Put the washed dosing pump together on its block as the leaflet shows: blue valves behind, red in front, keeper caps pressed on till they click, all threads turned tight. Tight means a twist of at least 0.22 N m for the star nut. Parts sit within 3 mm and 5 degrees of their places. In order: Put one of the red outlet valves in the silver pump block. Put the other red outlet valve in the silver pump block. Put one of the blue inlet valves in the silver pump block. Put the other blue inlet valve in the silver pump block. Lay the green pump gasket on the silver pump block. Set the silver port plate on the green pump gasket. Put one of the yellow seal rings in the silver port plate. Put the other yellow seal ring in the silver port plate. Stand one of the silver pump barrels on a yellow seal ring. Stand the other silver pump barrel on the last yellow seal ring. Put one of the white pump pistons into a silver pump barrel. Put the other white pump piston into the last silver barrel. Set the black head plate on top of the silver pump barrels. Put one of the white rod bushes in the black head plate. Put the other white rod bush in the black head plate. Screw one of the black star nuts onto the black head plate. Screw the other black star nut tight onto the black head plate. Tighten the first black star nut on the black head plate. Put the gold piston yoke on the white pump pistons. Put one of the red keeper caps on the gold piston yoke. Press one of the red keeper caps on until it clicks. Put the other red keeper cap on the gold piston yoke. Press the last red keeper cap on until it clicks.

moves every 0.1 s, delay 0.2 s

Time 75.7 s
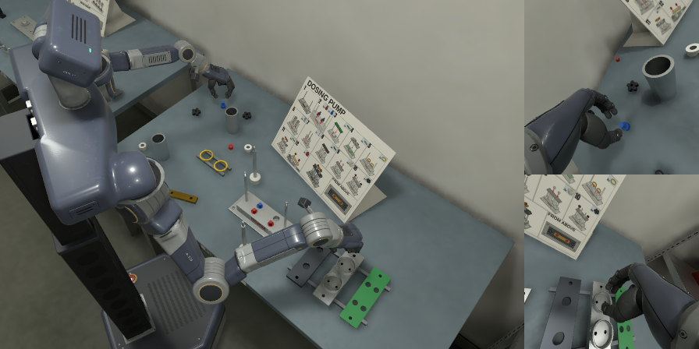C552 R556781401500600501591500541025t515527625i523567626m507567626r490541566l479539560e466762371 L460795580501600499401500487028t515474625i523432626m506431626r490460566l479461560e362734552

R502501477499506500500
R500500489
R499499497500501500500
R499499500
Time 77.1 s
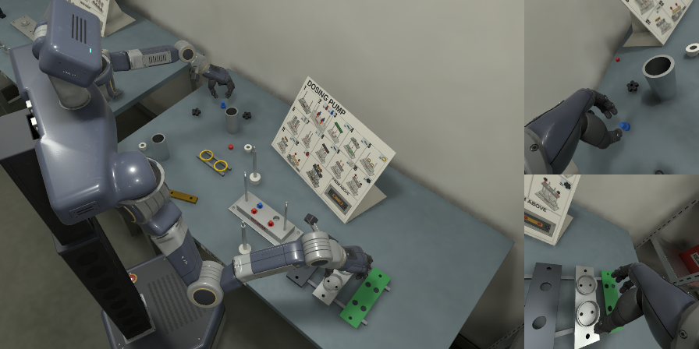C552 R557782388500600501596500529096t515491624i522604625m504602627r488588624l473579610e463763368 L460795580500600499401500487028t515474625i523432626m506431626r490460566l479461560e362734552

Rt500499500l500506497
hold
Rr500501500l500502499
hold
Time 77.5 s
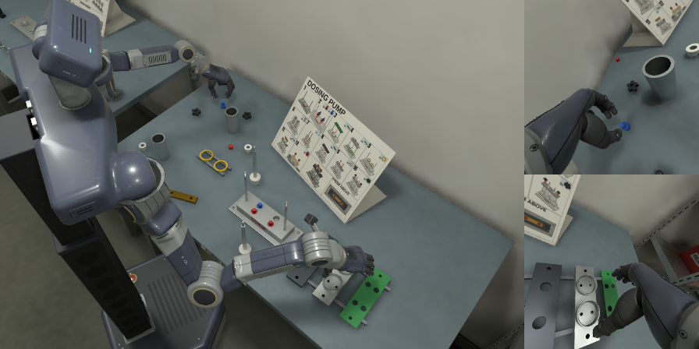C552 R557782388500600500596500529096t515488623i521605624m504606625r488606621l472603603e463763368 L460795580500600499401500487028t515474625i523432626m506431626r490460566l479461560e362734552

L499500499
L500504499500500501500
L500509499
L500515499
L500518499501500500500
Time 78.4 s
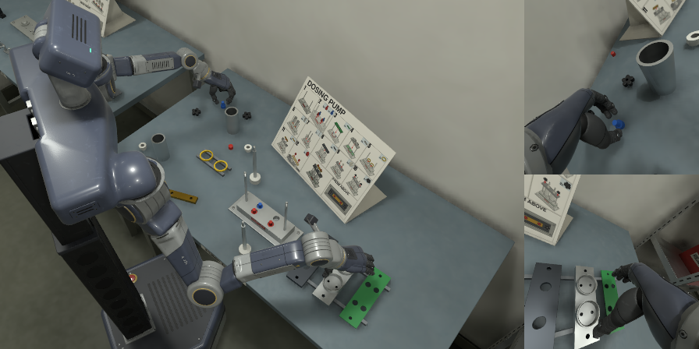C552 R557782388500600500596500529096t515487623i521605624m504606625r488607621l472605602e463763368 L461803581499600500401499487028t515474625i523432626m506431626r490460566l479461560e364737550

hold
L499499499t500494500i500505500m500506500
hold
Lt500494500i500506500m500506500
Lt500495500i500506500m500506500
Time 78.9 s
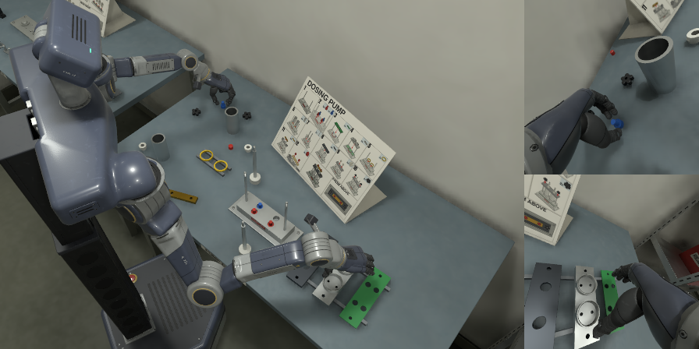C552 R557782388500600501596500529096t515487623i521605624m504606625r488607621l472605602e463763368 L461804580499600500401499487022t515472625i524434626m506434626r490460566l479461560e364738550

Lt500495500i500506500m500506500
Lt500495500i500506500m500506500
Lt500495500i500506500m500506500
Lt499500499i500506499m500501499
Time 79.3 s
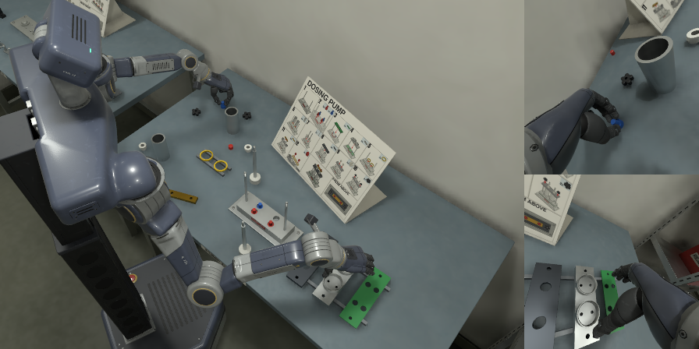C552 R557782388500600500596500529096t515487623i521605624m504606625r488607621l472605602e463763368 L461804580499600500401499487008t516465625i524441626m506442626r490460566l479461560e364738550

Lt500497499i500502499m500503498
Lt500492498i499502499m500504498r500500499l500500499
Lt501490497r500500497l500500497
hold
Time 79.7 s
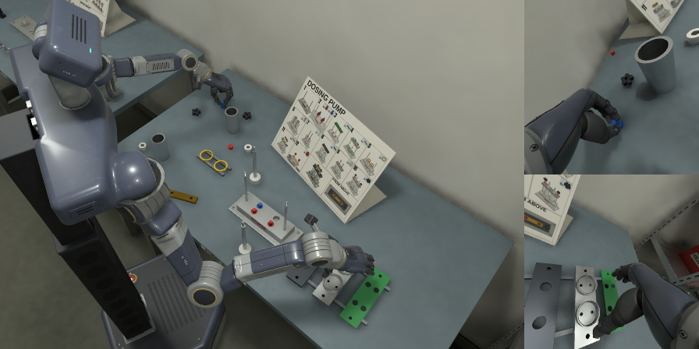C552 R557782388500600501596500529096t515487623i521605624m504606625r488607621l472605602e463763368 L461804580499600500401499487005t515465625i524446625m506444626r490460566l479461559e364738550

Lt500493498m499505498r500500497l501500497
Li500504499r500500497
Ll501499498
hold
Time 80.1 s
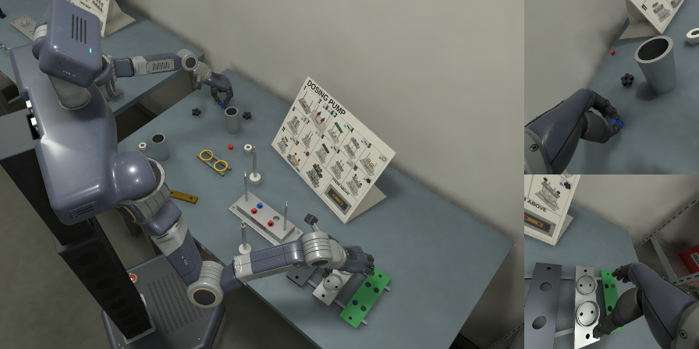C552 R557782388500600501596500529096t515487623i521605624m504606625r488607621l472605602e463763368 L461804580499600500401499487004t516463624i524445626m506444626r490460562l479461556e364738550

Li499502499r500499498l500499498
Rt500507502i500488502m500493500r500492500l500495503 L499496499
Rt500512501i500485501m500488500r500487500l500491505 L499488499
Rt500511501i500491501m500488500r500488500l500491504 L500476499e498487507
Rt500509500i500496500m500495500r500495500l500496502 L502463497e498480510
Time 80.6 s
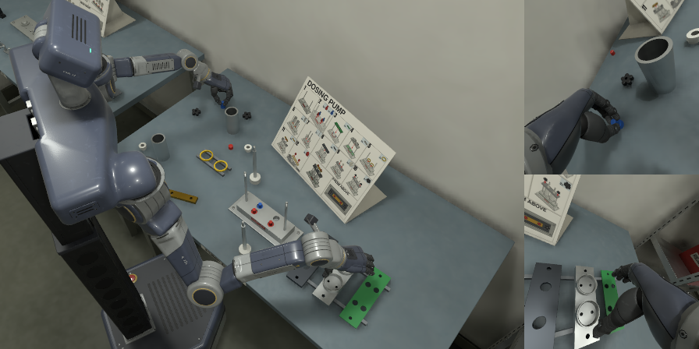C552 R557782388500600500596500529096t515489623i521602625m504604625r488605621l472603603e463763368 L461804580499600500401499487004t515463625i524445625m506444626r490459559l479460553e364738550

Rm500495500r500496500l500498501 L508458491e500480510
Rt500502500m500499500l500497501 L515462483500501500500e507481511
Rt500506500i500496500m500497500 L524471474
Rt500501500i499500500m499500500 L532482466499501500500
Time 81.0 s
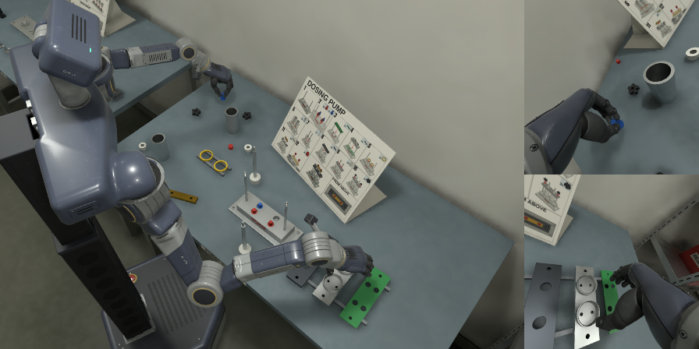C552 R557782388500600500596500529075t515502625i521591626m504593625r488593621l472596607e463763368 L462790579500600500401500487004t515463625i524445625m506444626r490459559l479459553e363731553

Rt500505500i500498500m500498500 L536492461
Rt500498500i500501500m500499500 L537498460500501500500e534498506
L537499460e537498504
L537499460e539500501
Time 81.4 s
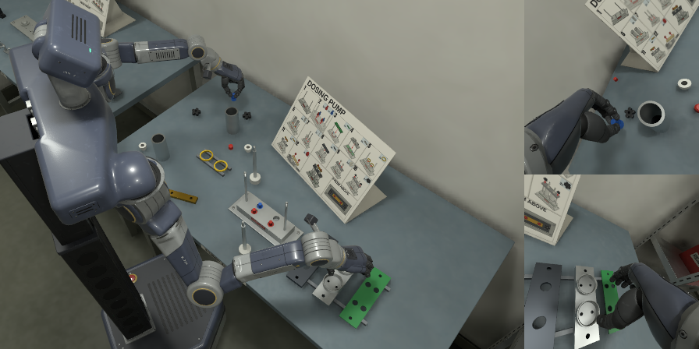C552 R557782388500600500596500529070t515505625i521589626m504591625r488591621l472592608e463763368 L475781565499600500401499488004t515463625i524445625m506444626r490459559l479459553e372727557

L537500459500501499500e541501499
L537500460e543501496
L537500460e544501493
L537500459e545499490
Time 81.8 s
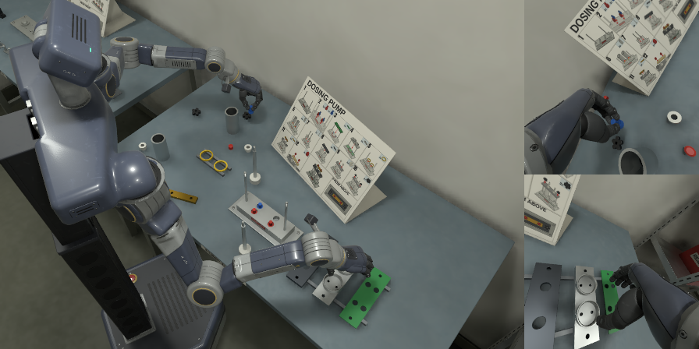C552 R557782388500600500596500529071t515504625i521590626m504590625r488591621l472592608e463763369 L492781548499600500401499490004t515463625i524445625m506444626r490459559l479459553e389727558

L533500458500501500500
L528499455
L522499451500501499500
L514499448e532501483
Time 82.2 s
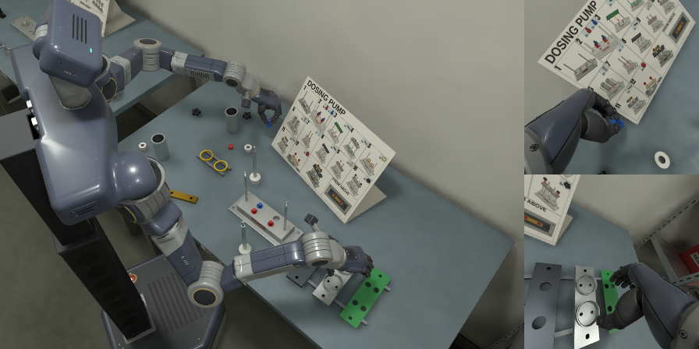C552 R557782388500600500596500529072t515504625i521590626m504590625r488591621l472592608e463763368 L508782530499600499400499491004t515463625i524445625m506444626r490459559l479459553e408726554

L506500446500501499500e527500484
L500500445e524503483
L497500445500501500500e523505481
L495500445500501500500e524504479
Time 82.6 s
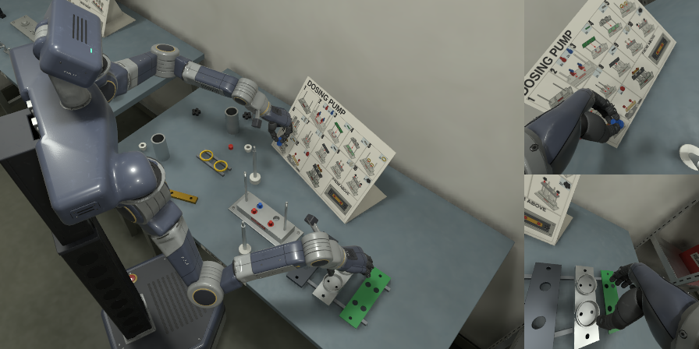C552 R557782388500600501596500529072t515504625i521590626m504590625r488591621l472592608e463763369 L515782507499600500400499492004t515463625i524445625m506444626r490459559l479459553e421727547

L495499445e524503477
L495500445500501500500e525503474
L495500446e525502471
L495500446500501500500e524501469
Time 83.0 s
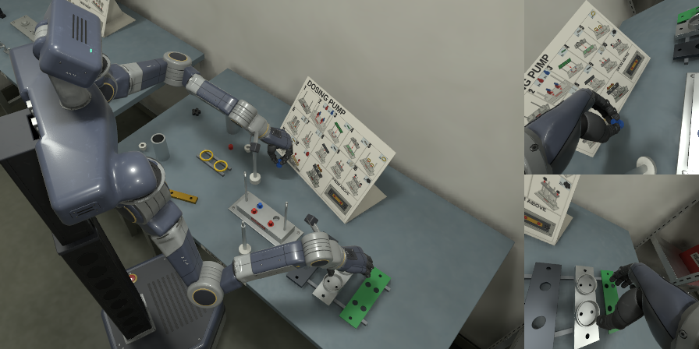C552 R557782388500600501596500529072t515504625i521590626m504590625r488591621l472592608e463763369 L514782483500600500400500493004t515463625i524445625m506444626r490459559l479459553e431729538

L495500446e524501466
L495502446e522501463
L496505452e518502464
L496511462500501499500e512504470
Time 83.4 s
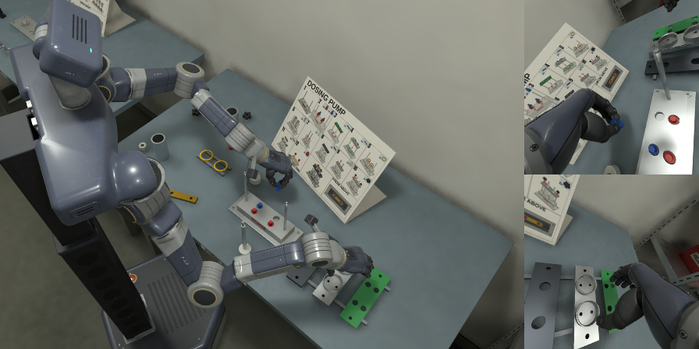C552 R557782388500600501596500529072t515504625i521590626m504590625r488591621l472592608e463763369 L512782459499600500400499494004t515463625i524445625m506444626r490459559l479459553e442730524

L496515475
L497515489
L499512498
hold
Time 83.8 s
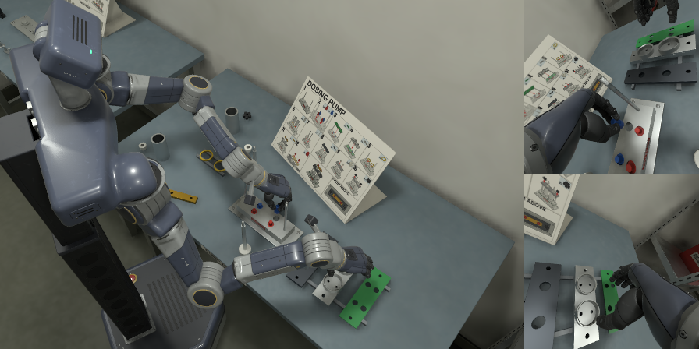C552 R557782387500600501596500529072t515504625i521590626m504590625r488591621l472592608e463763369 L511787442500600500400500495004t515463625i524445625m506444626r490459559l479459553e447731511

hold
hold
hold
hold
hold
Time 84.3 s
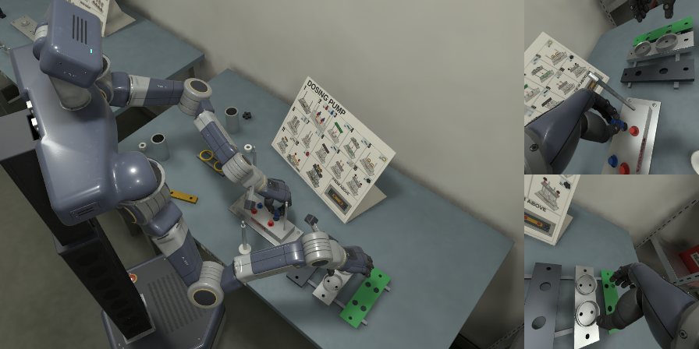C552 R557782388500600501596500529072t515504625i521590626m504590625r488591621l472592608e463763369 L511790441500600500400500495004t515463625i524445625m506444626r490459559l479459553e447733510

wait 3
R498499501 L498500501
hold
L498500501
hold
hold
L497500500
L496502500500500499500
L497506500500500498500
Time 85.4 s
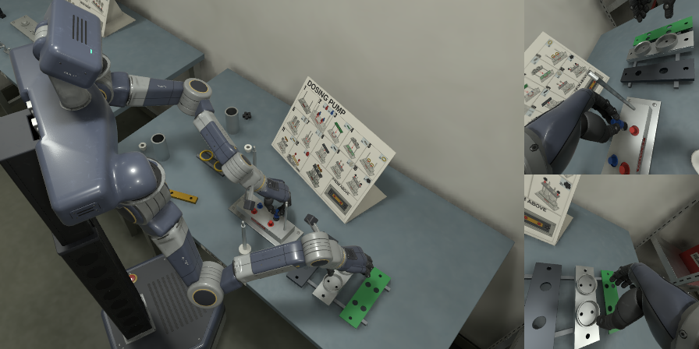C552 R557782388500600501596500529072t515504625i521590626m504590625r488591621l472592608e463763369 L511790442500600500400500495004t515463625i524445625m506444626r490459559l479459553e446733510

L498510500
L498511501
L498511501
L499511500
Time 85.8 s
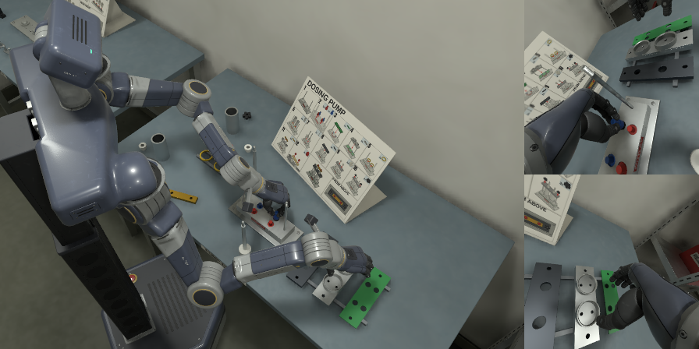C552 R557782388500600501596500529072t515504625i521590626m504590625r488591621l472592608e463763369 L510793441502600500400502495004t515463625i524445625m506444626r490459559l479459553e446735510

L498510500e500501497
hold
hold
L499500500
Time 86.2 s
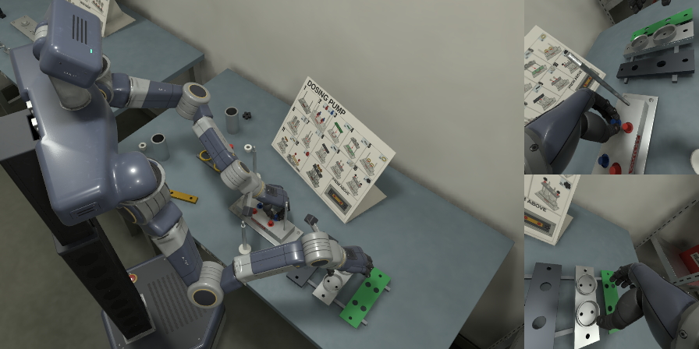C552 R557782388500600501596500529072t515504625i521590626m504590625r488591621l472592608e463763369 L510798441502600500400502495004t515463625i524445625m506444626r490459559l479459553e445736510

hold
Lt500495499m500503499r500499499
R501499499500503499500 Lt500498500i500501500m500501500r500499500
R504501498500506499500 Lt500501500i500499500m500499500r500501500
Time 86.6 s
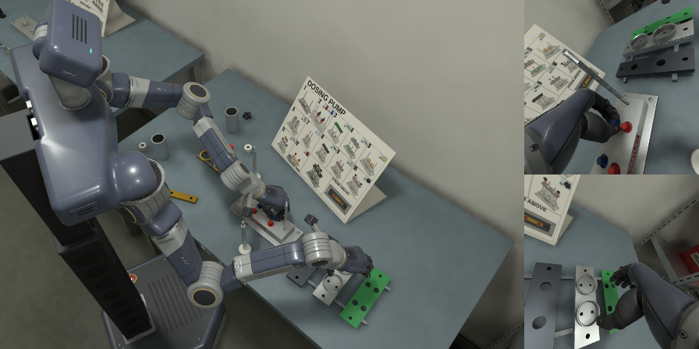C552 R557782388500600501596500529072t515504625i521590626m504590625r488591621l472592608e463763369 L510799441502600500400502495004t515463625i524445625m506444626r490459559l479459553e445736509

R507503496500510500500 Lt500502500i500498500m500498500r500501500
R510505494500514500500e506498500 Lt500503500i500496500m500497500
R513507492500516500500 Lt500504500i500495500m500496500
R515509491500517500500 Lt500510499i500490499m500490499r500500503l500501502
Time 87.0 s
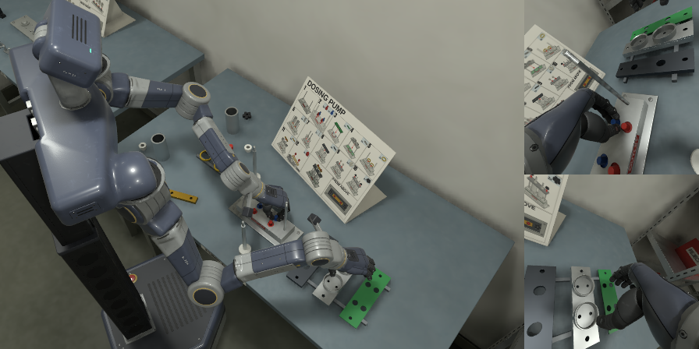C552 R559783387500600501598500521072t515504625i521590626m504590625r488591621l472592608e463763369 L510798441502600500400502495006t515465625i524444626m506442626r490459559l479459553e445736509

R516509491499518500500 Lt500511499i500492500m500493499r500500504l500501504
R515510491499518499500 L498498501t500505499i500495500
R513509492500518499500 L498491501r499499503l500500503
R511509493500518500500 L499483501t500498501r500500502
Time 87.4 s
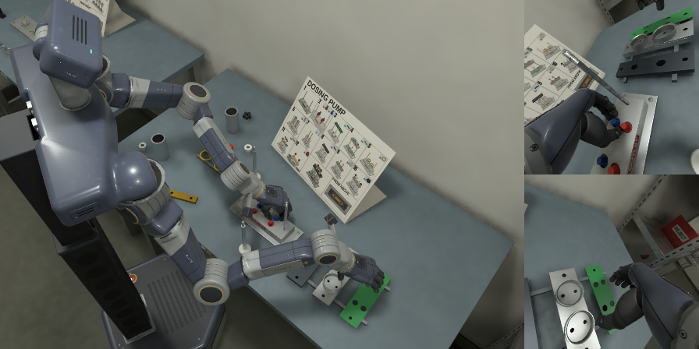C552 R566787383499600501600501496072t515504625i521590626m504590625r488591621l472592608e467761370 L510799441502600500400502495024t515473624i524435625m506434625r490460561l479460555e445736509

R510509494500518500500 L500477505500498500500r500500502l500500502
R509509495500517499500 L500474512500496500500r500500502
R507509496499517499500 L501472525500495501500m501500500e500487517
R504509497499518500500 L501472537500495501500r500500501e496486525
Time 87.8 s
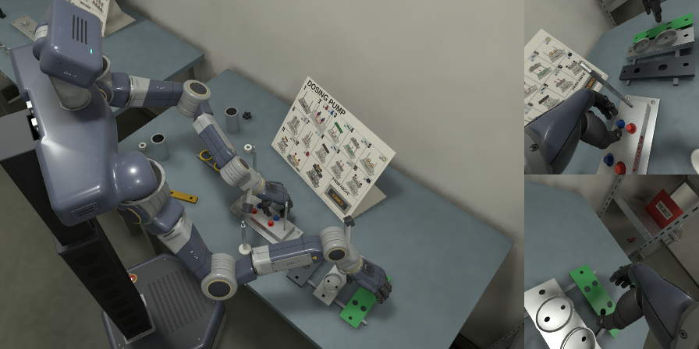C552 R572792379500600501595501469072t515504625i521590626m504590625r488591621l472592608e471760373 L510792442502600500400502494025t515474625i524434625m506433625r490459565l478461558e445735511

R502508499500517500500 L502474546500494500500e490489530
R501506500500515500500 L502477548500494500500e487491530
R499504499500511500500 L502478548500494501500e486492528
R499502499500507500500 L501478548500494501500e485491527
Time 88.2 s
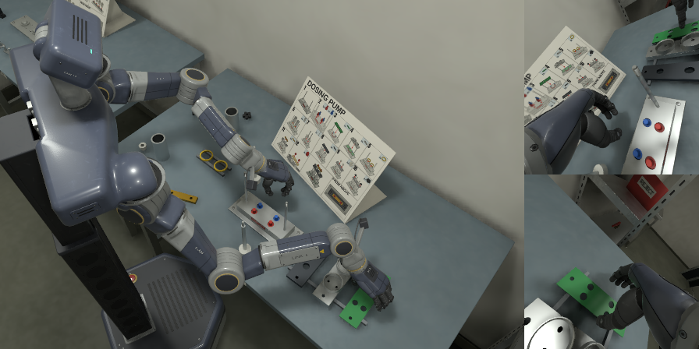C552 R575796378500600501584500445072t515504625i521590626m504590625r488591621l472592608e475758377 L511781457501600500401501486024t515473625i524434625m507434625r490459566l478461559e443730521

R499501499 L497478548501494500500e483491527
L493478548501494500500e481491527
L487478547500494500500e478492527
L481477545500493501500e476492526
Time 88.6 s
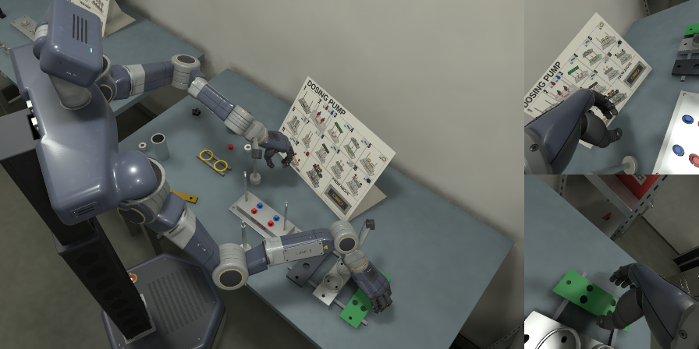C552 R575798377500600501577501436072t515504625i521590626m504590625r488591621l472592608e477757378 L512771478501600500403501477024t515473625i524434625m507434625r490459566l478461559e436726534

R498498501 L477477542500493501500e473493525
L474478541500494500500e471493523
L471479540500494500500e468494522
L471479539500494501500e468493520
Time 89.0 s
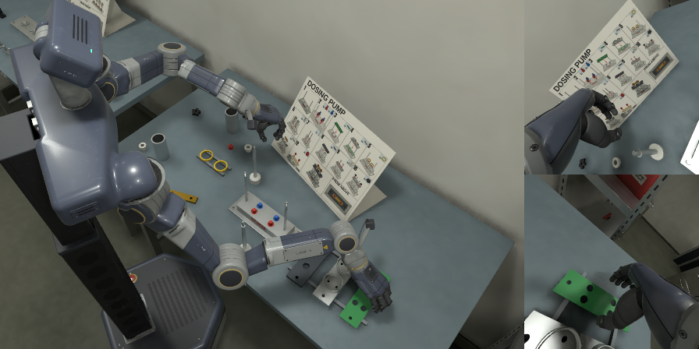C552 R575798378500600501577501436072t515504625i521590626m504590625r488591621l472592608e477757378 L505762497500600500405500468024t515473625i524434625m507434625r490459566l478461559e426723545

L473480536500494501500e471493516
L476482532500495501500e474493513
L482487524500496501500
L488492515
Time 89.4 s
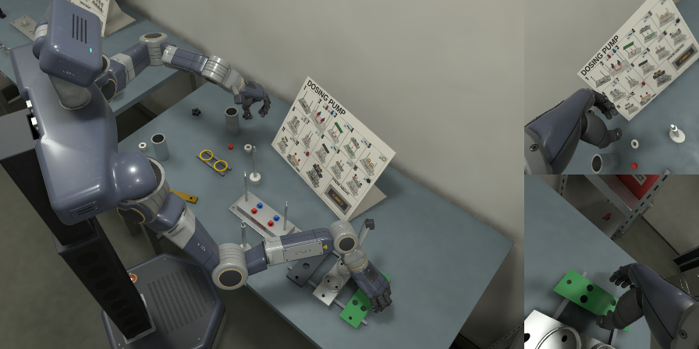C552 R575798378500600501577501436072t515504625i521590626m504590625r488591621l472592608e477757378 L495754512500600500408500460024t515473625i524434625m507434625r490459566l478461559e411720554

L494496507
hold
hold
hold
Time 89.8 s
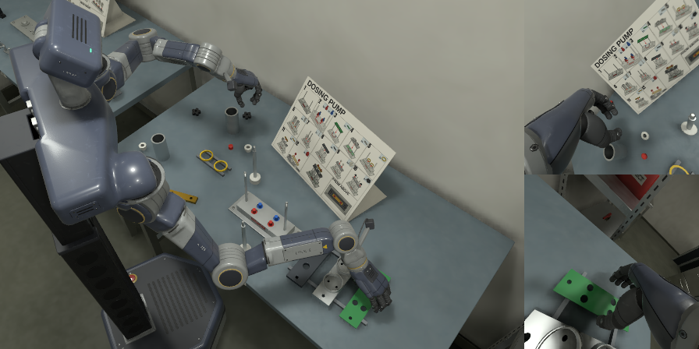C552 R575798378500600501577501436072t515504625i521590626m504590625r488591621l472592608e477757378 L488749522500600500410500456024t515473625i524434625m507434625r490459566l478461559e405719557

hold
R498504500
R497510501499500500500
R497516501
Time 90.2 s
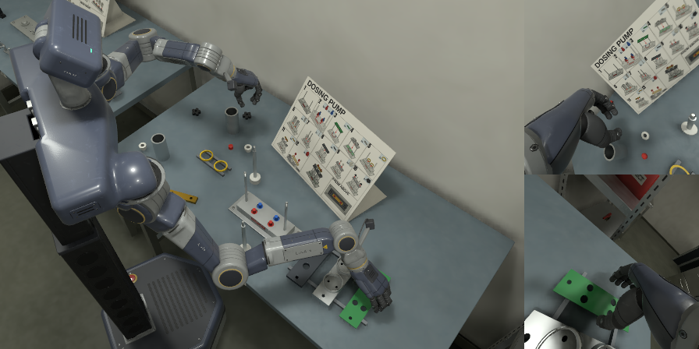C552 R575798378500600501577501436072t515504625i521590626m504590625r488591621l472592608e477757378 L488749522499600500410499456024t515473625i524434625m507434625r490459566l478461559e405719557

R498519501
R498517500
R499512500500501499500
R499505500
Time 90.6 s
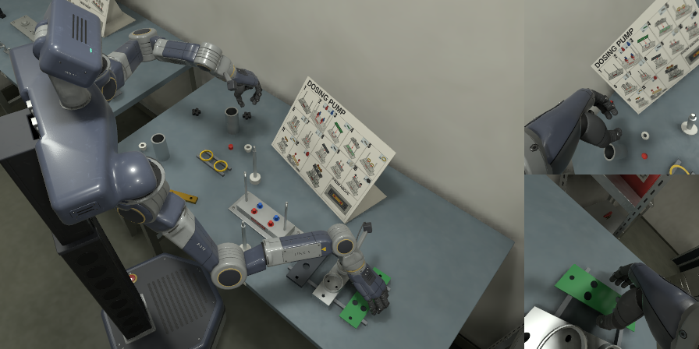C552 R574804378500600500577500436072t515504625i521590626m504590625r488591621l472592608e476758379 L488749522499600500410499456024t515473625i524434625m507434625r490459566l478461559e405719557

hold
hold
hold
hold
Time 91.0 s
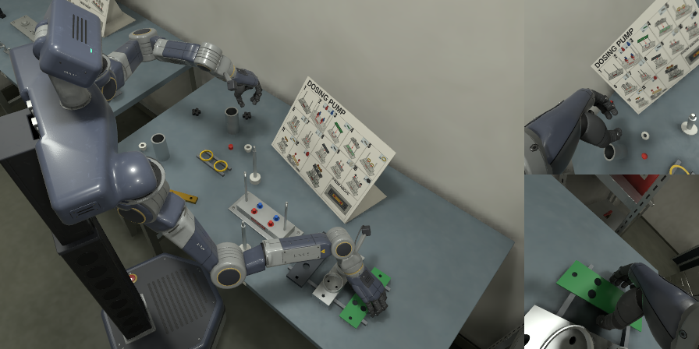C552 R574807378500600500576500435072t515504625i521590626m504590625r488591621l472592608e475759380 L488749522499600500410499456024t515473625i524434625m507434625r490459566l478461559e405719557

hold
Rt500504500i500496500m500495500r500495500l501491501
hold
Rt500504500m500495500r500495500l500492501
Rt500504500i500496500m500495500r500495500l500494500
Rt500504500i500496500m500495500r500495500l500494500
Rt500504500i500496500m500495500r500495500l500495500
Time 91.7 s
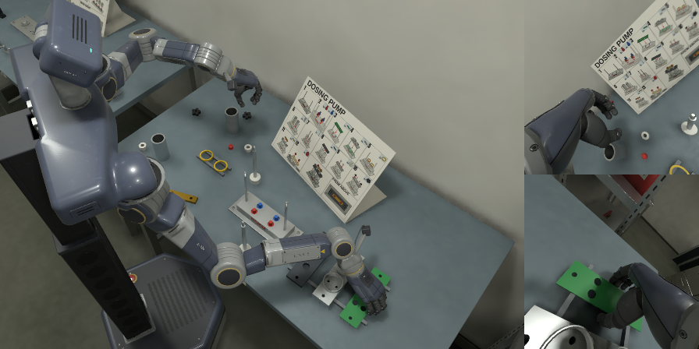C552 R574807378500600500576500435063t515508625i521586626m504585625r488586621l473582609e475759380 L488749522499600500410499456024t515473625i524434625m507434625r490459566l478461559e405719557

Rt500504500i500495500m500495500r500495500l500495500
Rt500499500m500500499r500495500l500495500
Ri500495500m500501500r500495500l500495500
Rt500505500i500499500m500499500r499500500l500503500
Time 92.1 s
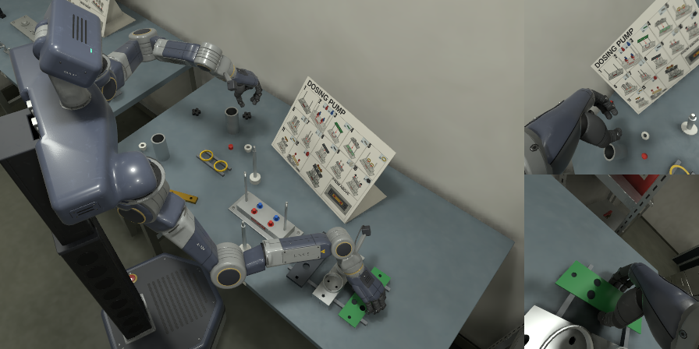C552 R574807378500600500576500435056t515510625i521581626m504580626r488580621l473575609e475759380 L488749522499600500410499456024t515473625i524434625m507434625r490459566l478461559e405719557

Rt500512499i500498499m500496500r499500500
Rt500518498i500495499m500495499r500499500
Ri500493499r501498500
Rt500516498i500491499m500494499l500499500
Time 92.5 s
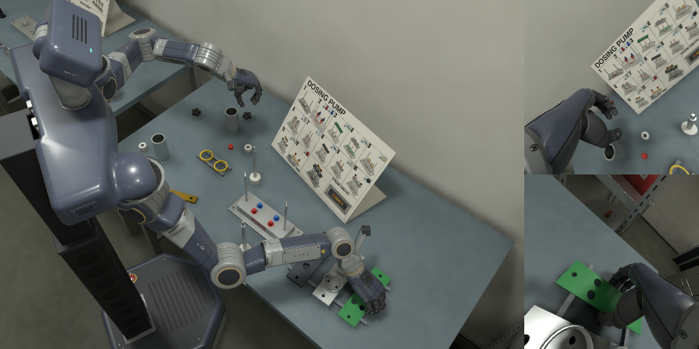C552 R574807378500600500576500435054t516511624i521580625m504580625r487579622l473576609e475759380 L488749522499600500410499456024t515473625i524434625m507434625r490459566l478461559e405719557

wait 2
R499491500l500499500 Lt500508500i500492500m500492500
R499481500500499500500 Lt500516500i500484500m500484500
R499467499500495500500e503495492 Lt500517500i500483500m500483500
R499456500500490500500e504494489
